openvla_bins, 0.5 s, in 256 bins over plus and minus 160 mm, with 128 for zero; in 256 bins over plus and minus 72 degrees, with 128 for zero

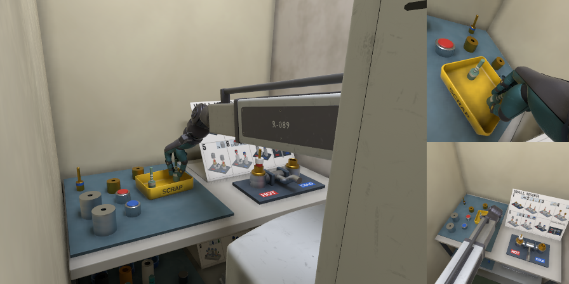R -126 101 988, -2 96 28, -82 -18 54, 16, tips 15 30 122, 24 60 122, 6 62 123, -8 28 64, -17 31 57. Base. Camera 433, 2 -96 -28

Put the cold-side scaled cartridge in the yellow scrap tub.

127 138 131 128 128 128 3 128 128 128 128 128 128 128 128 128 128 128 128 128 128 128 128 128 128
